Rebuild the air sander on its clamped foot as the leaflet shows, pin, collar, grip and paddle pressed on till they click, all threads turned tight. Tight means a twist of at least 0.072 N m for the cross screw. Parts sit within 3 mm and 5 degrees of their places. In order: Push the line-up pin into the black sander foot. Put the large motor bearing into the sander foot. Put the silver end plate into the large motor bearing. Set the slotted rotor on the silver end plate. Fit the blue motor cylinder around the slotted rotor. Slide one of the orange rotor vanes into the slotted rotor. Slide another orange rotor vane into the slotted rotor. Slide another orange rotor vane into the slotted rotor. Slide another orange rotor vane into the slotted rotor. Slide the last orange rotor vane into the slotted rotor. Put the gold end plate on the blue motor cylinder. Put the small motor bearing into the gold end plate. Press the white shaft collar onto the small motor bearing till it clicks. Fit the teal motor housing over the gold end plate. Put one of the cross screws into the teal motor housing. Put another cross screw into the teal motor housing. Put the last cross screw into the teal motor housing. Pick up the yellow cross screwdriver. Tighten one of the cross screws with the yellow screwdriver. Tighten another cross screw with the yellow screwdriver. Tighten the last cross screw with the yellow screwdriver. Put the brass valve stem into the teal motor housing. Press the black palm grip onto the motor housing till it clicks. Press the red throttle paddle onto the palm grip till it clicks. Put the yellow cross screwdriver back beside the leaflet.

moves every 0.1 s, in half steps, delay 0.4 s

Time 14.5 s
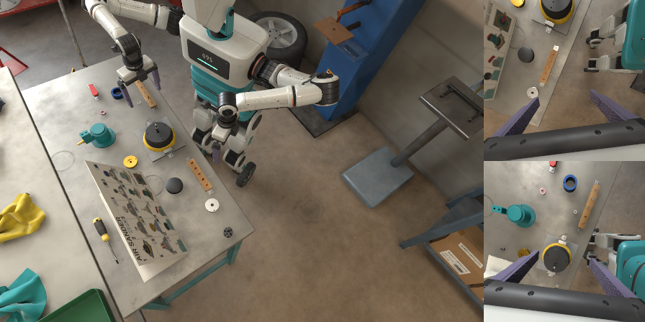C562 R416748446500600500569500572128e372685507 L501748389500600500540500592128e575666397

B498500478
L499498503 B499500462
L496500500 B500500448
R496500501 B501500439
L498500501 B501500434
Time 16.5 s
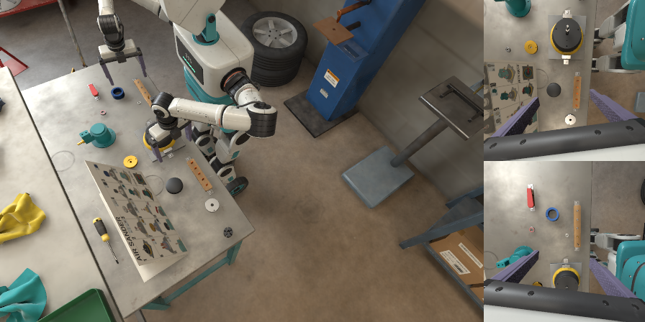C562 R397747471500600500591500541128e379685544 L455748387500600500571500570128e526666367

R522550517500488500462 L446470500504476505500e461512490
R530566522500482500460 L428460498505468507500e451514490
R536578526500478500462 L413452498506462509500e443496503
R540584529500478500461 L404448497506458509500
R535580527500482500500 L402444498504456511500
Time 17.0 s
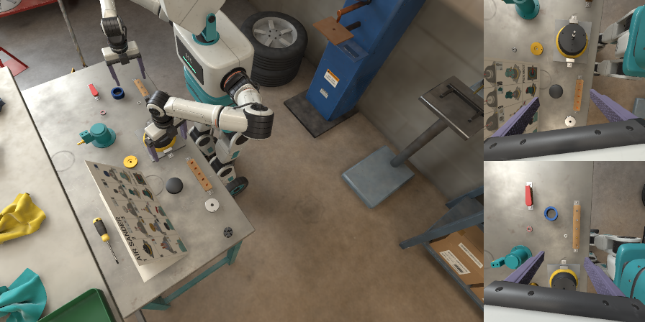C562 R399752473500600500589500545089e378686545 L450745387498600501565500576128e523667366

R527570519500486500500 L402446498503456512500
R517552510500492500500 L403446495503458512500
R506536504499496498500 L401444494501458513500
R501520502 L401444494499456513500e436476549
L405446495499456513500e435480552
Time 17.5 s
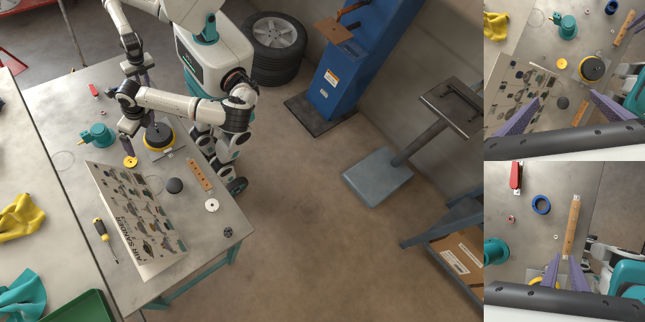C562 R408774480500600500579500561024e376695547 L425730387490599504532500595128e507665369

L413450494498462512500e438488549
L426458493497468510500e441496547
L444468494497474508500
L462478496498482505500
L481490497
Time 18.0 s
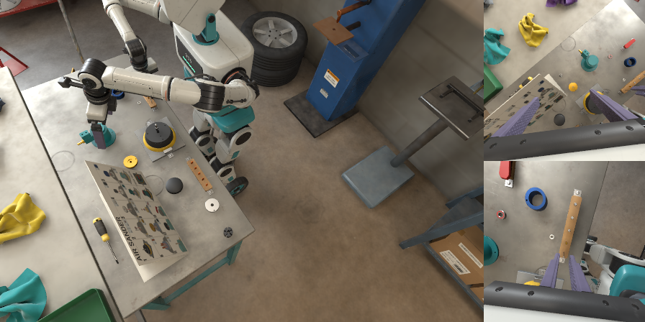C562 R410781481500600500578500563024e375700546 L398715386479598498491500600128e489659381

L495498498499498503500
hold
hold
hold
hold
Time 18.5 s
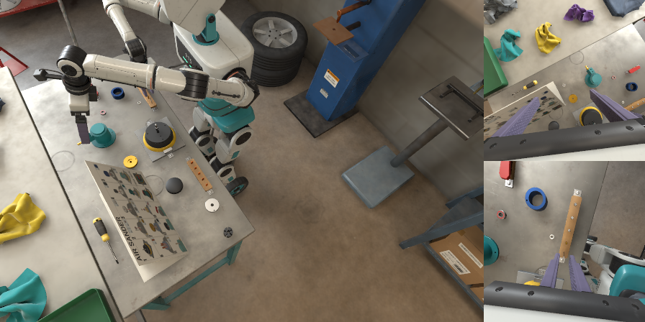C562 R410780481500600500578500563024e375700547 L387709385476597493474500597128e477659390

hold
R500518500
R501538497e496510489
R501542497
R499536498
R500522500
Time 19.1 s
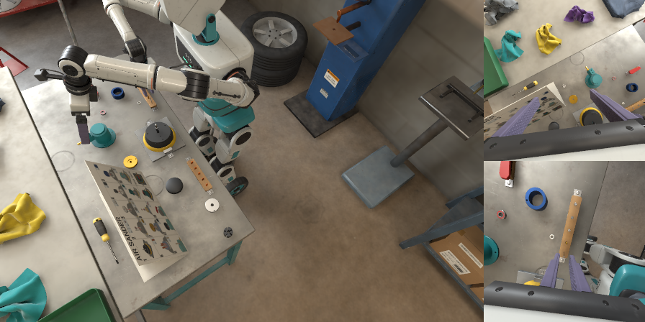C562 R410781481500600500578500563024e375700547 L387709385475597493474500596128e477659390

hold
hold
R500500500501500502476
hold
hold
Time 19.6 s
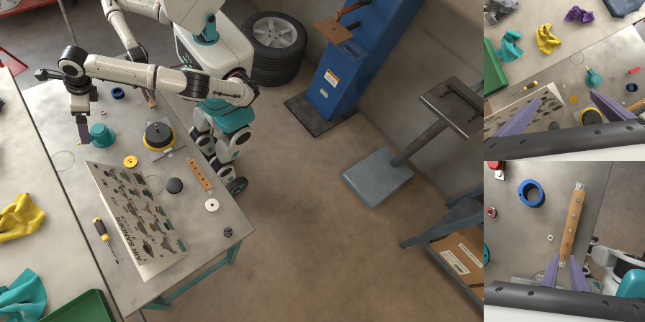C562 R410790481501600500578500563024e374703544 L387709385475597493474500596128e478659390

hold
hold
hold
R500480500
R500458500
R501434497
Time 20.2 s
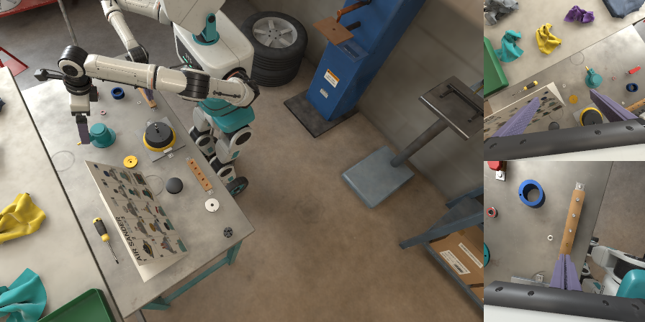C562 R410790481500600500578500563002e374703544 L387709385475597493474500596128e477659390

R504418490499500498500
R515422462
R524438430e500452418
R532452408
R537462397
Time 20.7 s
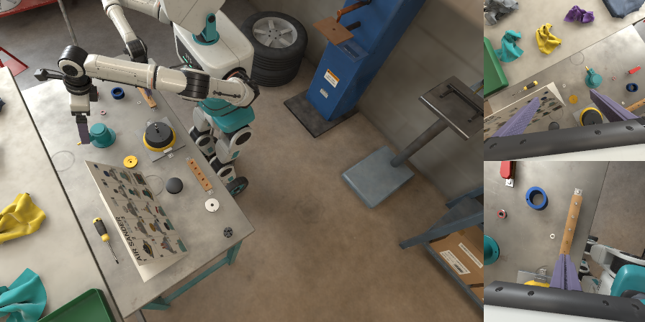C562 R410778480500600500578500563002e375699545 L387709385475597493474500596128e477659390

R537466397
R535468398
R537468397e534478402
R537470399498498501500
R534484402
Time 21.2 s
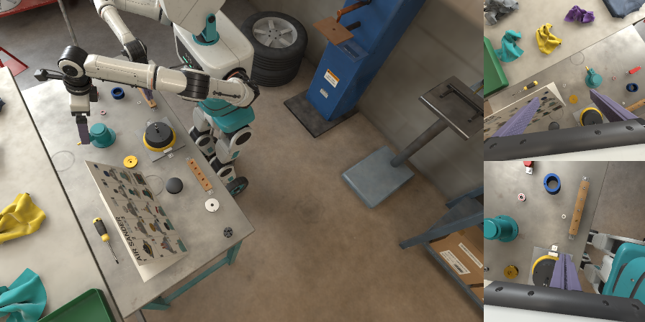C562 R418763458500600501578499563002e376688523 L387709384475597493474500596128e477659390

R531508410
R518544443
R504572479
R497566499
R499546503
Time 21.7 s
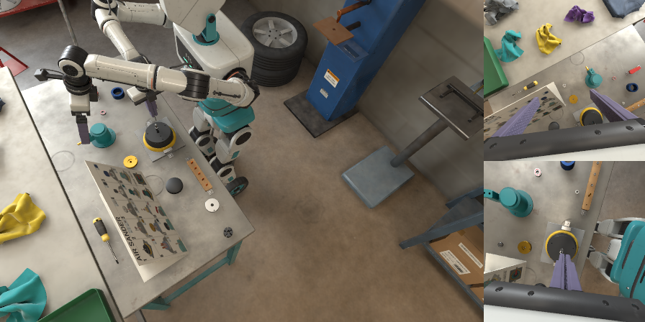C562 R428757431500600501577499564002e386684496 L387709384475597493474500596128e477659390

R500524500
hold
hold
R498500501
hold
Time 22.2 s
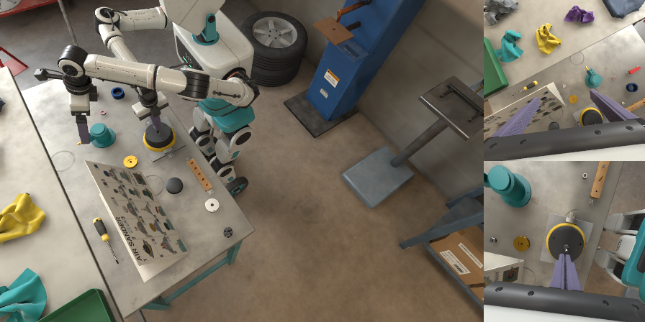C562 R429771426500600500577500564002e388691488 L387709385475597493474500597128e477659390

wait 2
R500502500
R500506500
R502510499
R502512499
R500512500
R500512500
R500512500
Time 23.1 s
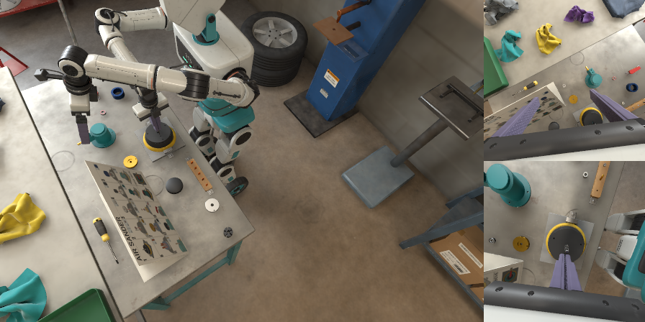C562 R429772426500600500577500564002e388692487 L387709385475597493474500596128e477659390

R502510499
R500512500
hold
R500498500
hold
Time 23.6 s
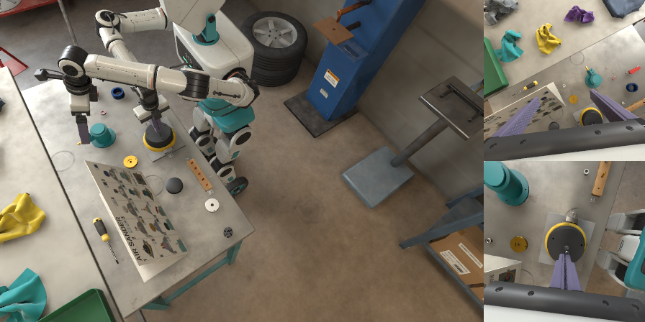C562 R430775426500600500577500564002e388694487 L387709385475597493474500596128e477659390

hold
hold
hold
hold
R499504498
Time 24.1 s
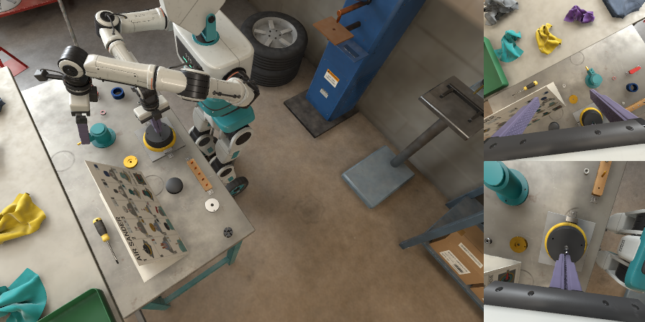C562 R430776426500600500577500564002e388694487 L387709384475597493474500596128e477659390

R499508498
R499512498
R499516498
R499518498
R499520498
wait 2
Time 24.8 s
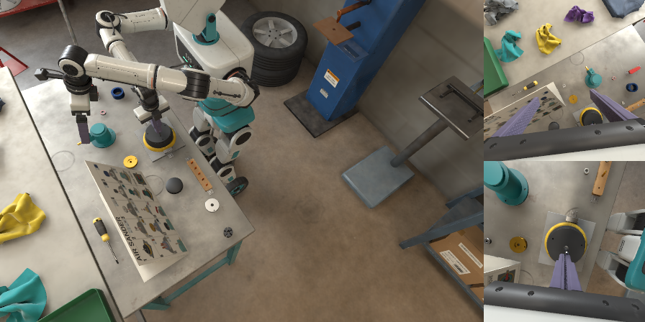C562 R430776426500600500577500564002e388694487 L387709385475597493474500597128e477659390

hold
R499506498
R499502498
R499498498
R499496498
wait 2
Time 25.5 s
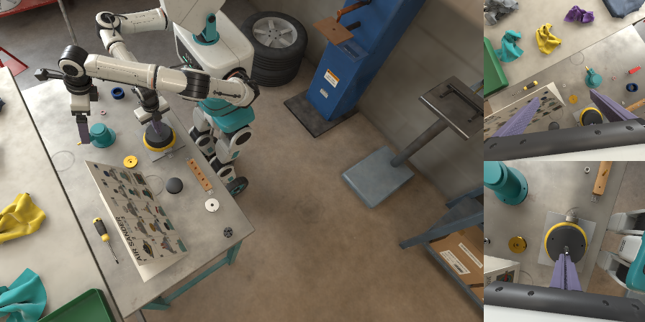C562 R430777426500600500577500564002e388695486 L387709385475597493474500596128e477659390

hold
R499498498
R499500498498500501512
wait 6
R501502502
hold
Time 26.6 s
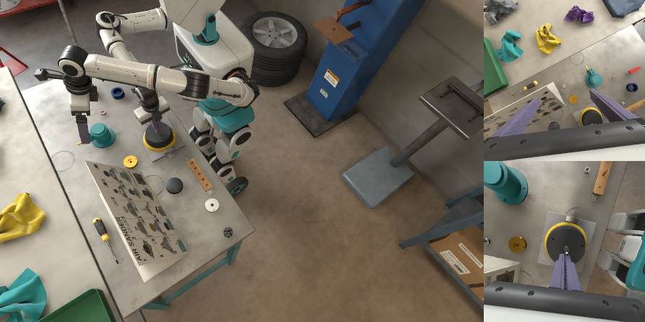C562 R430777426500600500577500564002e388695486 L387709385475597493474500597128e477659390

hold
hold
R501478502 L517512495
R495456504500502500503 L536524488501498497493
R471444514500510500500 L556538480500494496500
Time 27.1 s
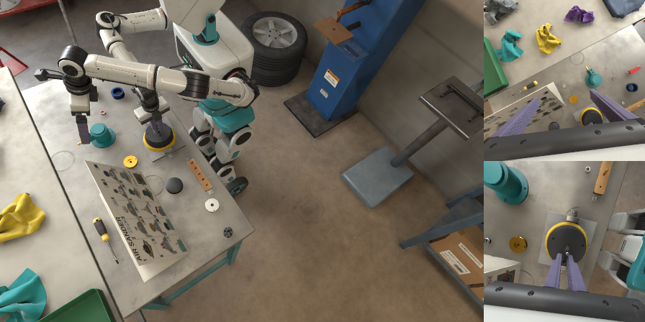C562 R430777426500600500577500564014e388695486 L387709385475597493474500596128e477659390

R442446527502518499509 L572550476502494495487
R415472540502528499500 L583558476504494494500
R402504550500534500506 L590564473503492492495e575520444
R393520556500536500500 L593566469501492493500e573532441
R390522554502536499505 L595566469503492492494e574542443
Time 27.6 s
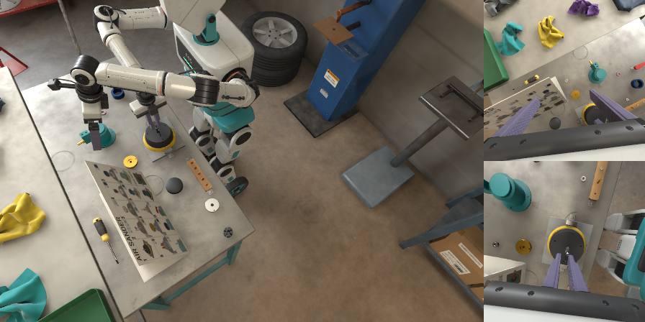C562 R425768428500600500580500560023e387691490 L396716381477597492471501596116e484658385

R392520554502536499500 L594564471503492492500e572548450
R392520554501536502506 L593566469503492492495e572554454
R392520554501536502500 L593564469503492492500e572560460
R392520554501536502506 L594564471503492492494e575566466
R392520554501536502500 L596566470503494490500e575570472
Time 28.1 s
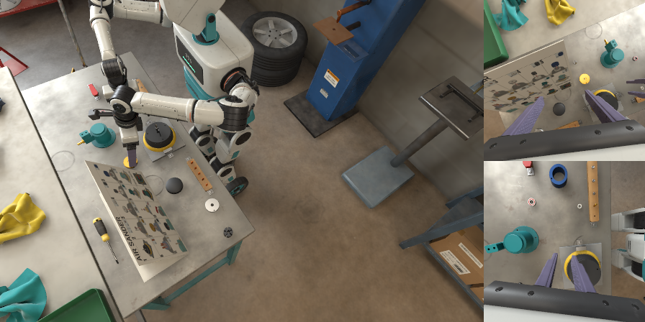C562 R397770442501600500595499531034e377692512 L422733373483598494464500593104e506664369

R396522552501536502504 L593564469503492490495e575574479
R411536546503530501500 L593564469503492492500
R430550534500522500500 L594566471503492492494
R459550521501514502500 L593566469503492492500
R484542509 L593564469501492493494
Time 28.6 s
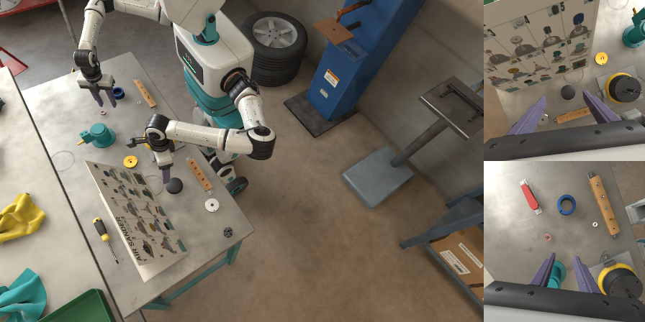C562 R367775457500600499600499496050e374696530 L448751365490599495458500591088e527682359

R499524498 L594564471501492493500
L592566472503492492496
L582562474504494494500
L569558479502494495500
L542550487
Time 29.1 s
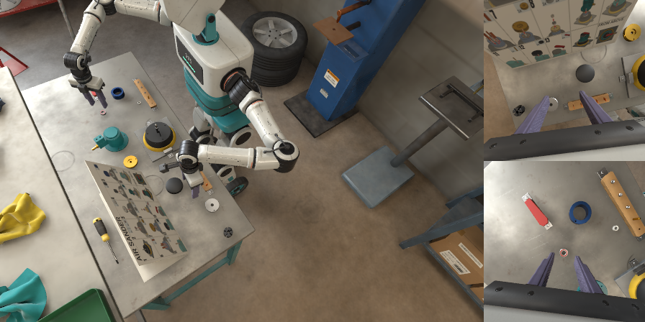C562 R355787464500600500598500481050e373703535 L473769356495600497451500587076e549702359

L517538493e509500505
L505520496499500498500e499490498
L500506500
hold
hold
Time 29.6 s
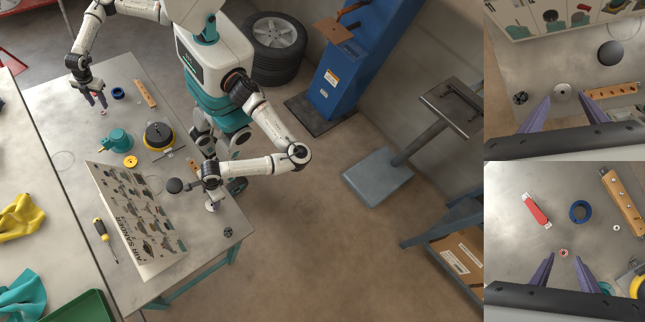C562 R355787464500600500598500481050e373703534 L491785351499600500447500584072e564717368

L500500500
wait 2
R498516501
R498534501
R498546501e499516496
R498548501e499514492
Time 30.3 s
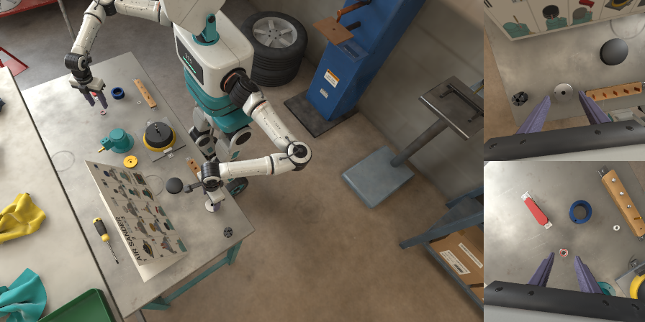C562 R355787464500600500598500482050e373703534 L491787350500600500447500585072e564716368

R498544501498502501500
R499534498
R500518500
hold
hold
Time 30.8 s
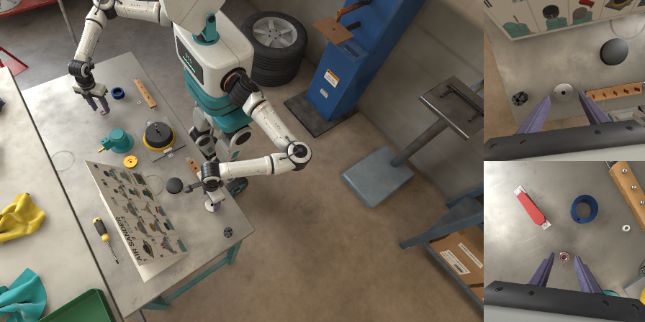C562 R354797464500600500598500481050e373706533 L491787350500600500447500585072e564715368

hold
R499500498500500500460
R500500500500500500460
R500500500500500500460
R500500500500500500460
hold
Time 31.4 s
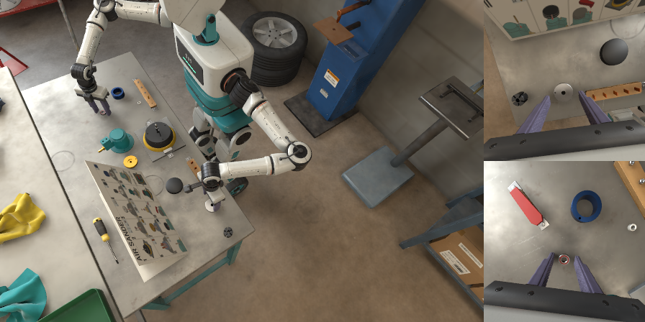C562 R354801464500600500598500481050e373708533 L491787350500600500447500585072e564716368

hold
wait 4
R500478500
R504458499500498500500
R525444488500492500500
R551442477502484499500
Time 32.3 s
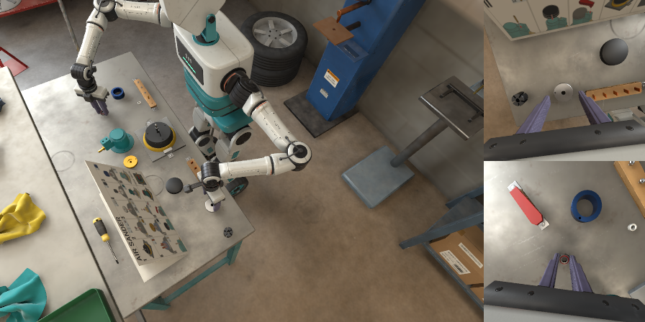C562 R354801464500600500598500481026e373709532 L491787350500600500447500585072e564716368

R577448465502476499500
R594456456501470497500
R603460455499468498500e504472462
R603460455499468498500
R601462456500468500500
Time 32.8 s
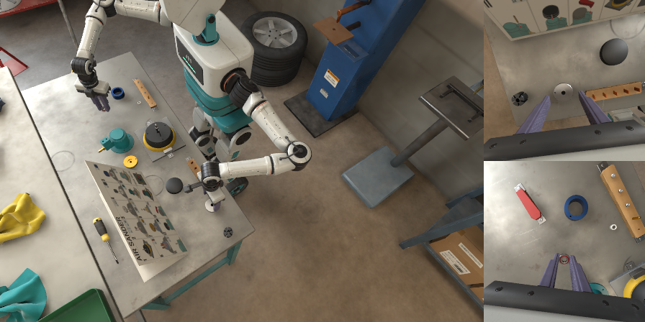C562 R362788460500600500599500489026e373703533 L491787350500600500447500585072e564716368

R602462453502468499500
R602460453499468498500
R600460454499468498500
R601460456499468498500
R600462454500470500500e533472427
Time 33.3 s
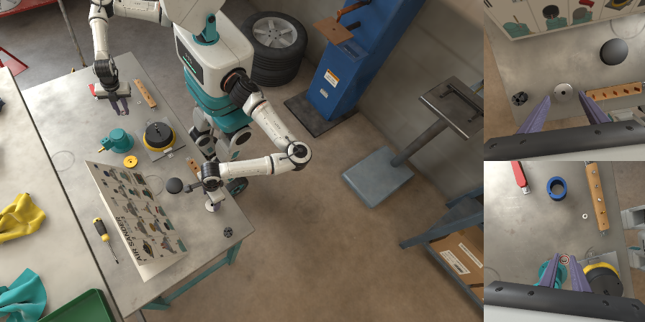C562 R390777447500600500598500520026e375696521 L491787350500600500447500585072e564716368

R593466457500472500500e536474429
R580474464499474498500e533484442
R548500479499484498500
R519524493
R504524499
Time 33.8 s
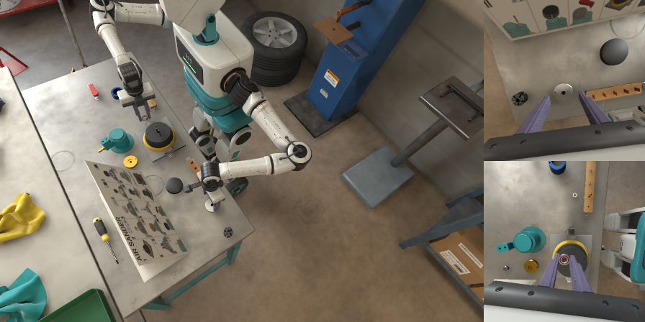C562 R418766435499600500588500548026e381690502 L491787350500600500447500585072e564716368

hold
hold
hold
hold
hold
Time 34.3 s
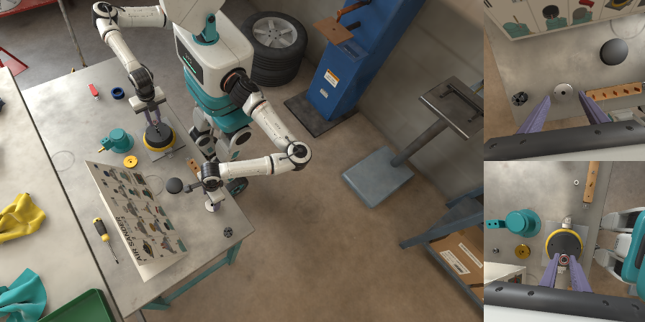C562 R427768430500600500583500557026e386689493 L491787350500600500447500585072e564716368

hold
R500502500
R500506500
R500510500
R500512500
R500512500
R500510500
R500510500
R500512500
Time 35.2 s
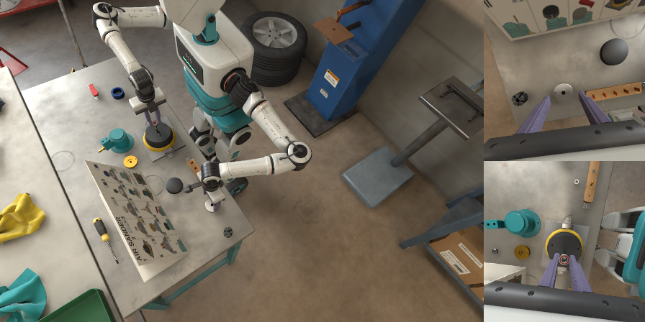C562 R426769430500600500583500556026e386690493 L491787350500600500447500585072e564716368

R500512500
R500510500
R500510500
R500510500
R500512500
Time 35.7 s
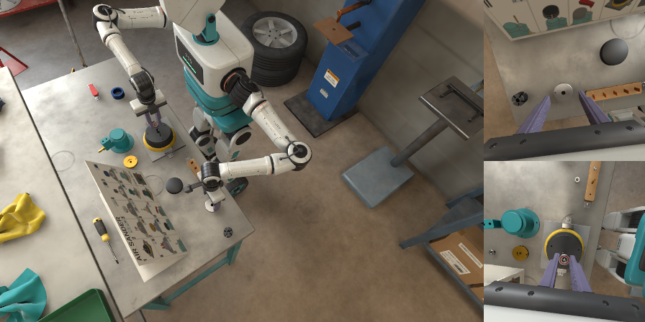C562 R426773431500600500583500556026e385692492 L491787350500600500447500585072e564716368

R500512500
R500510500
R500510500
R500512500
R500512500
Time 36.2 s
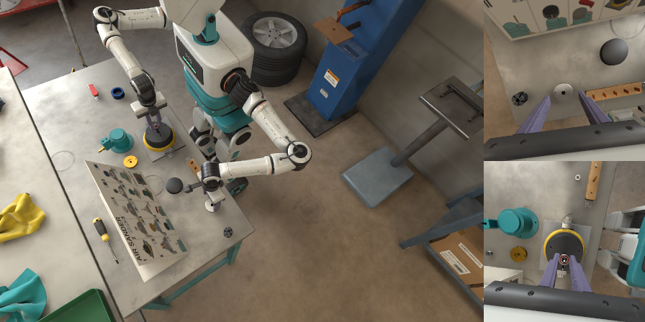C562 R426776431500600500583500556026e385693492 L491787350500600500447500585072e564716368

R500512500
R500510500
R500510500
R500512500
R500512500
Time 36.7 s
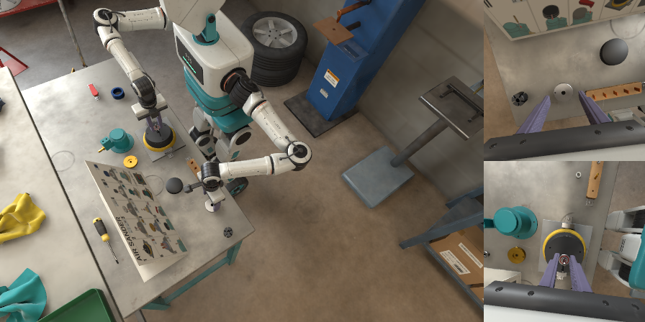C562 R427779430500600500583500556026e385695491 L491787350500600500447500585072e564716368

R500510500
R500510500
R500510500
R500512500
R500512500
